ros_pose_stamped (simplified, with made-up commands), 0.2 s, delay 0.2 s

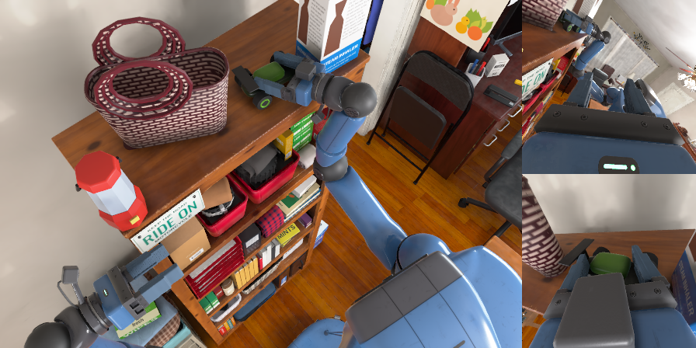R 610 -183 1888, 95 27 -12, 28 -96 1, 80. L 400 271 1904, -8 -100 0, -88 7 46, 57. Camera 115 292 2627, 36 -32 -87, -68 -73 -2
right_pose: {position: {x: 0.6103, y: -0.1833, z: 1.8878}, orientation: {x: -0.742, y: -0.106, z: -0.656, w: 0.090}}
right_gripper: {position: 0.0800}
left_pose: {position: {x: 0.3998, y: 0.2710, z: 1.9045}, orientation: {x: 0.590, y: -0.392, z: 0.342, w: 0.617}}
left_gripper: {position: 0.0570}

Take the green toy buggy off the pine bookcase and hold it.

right_pose: {position: {x: 0.6115, y: -0.1834, z: 1.8877}, orientation: {x: -0.742, y: -0.106, z: -0.656, w: 0.090}}
left_pose: {position: {x: 0.4002, y: 0.2709, z: 1.9044}, orientation: {x: 0.590, y: -0.392, z: 0.342, w: 0.617}}
